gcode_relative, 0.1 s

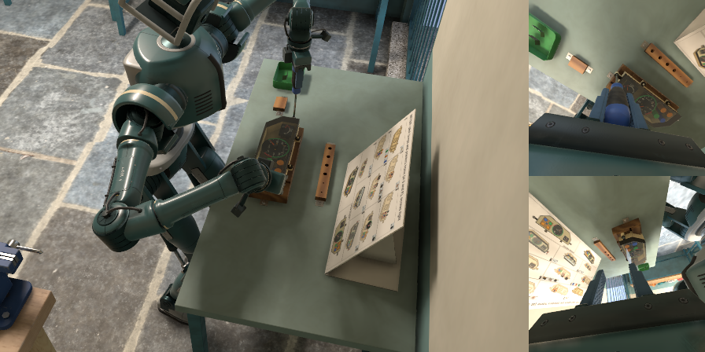R 383 -231 252, 0 67 -74, -100 1 0, 42. L 310 206 221, 2 1 -100, 53 -85 0, 29. Base. Camera 668 -1096 1256, -22 64 -74, 93 35 3

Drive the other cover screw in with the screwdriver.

T2 G91 G1 X-0.4 Y-0.9 Z0.0 A0.1 B0.0 C-11.7 S0.0
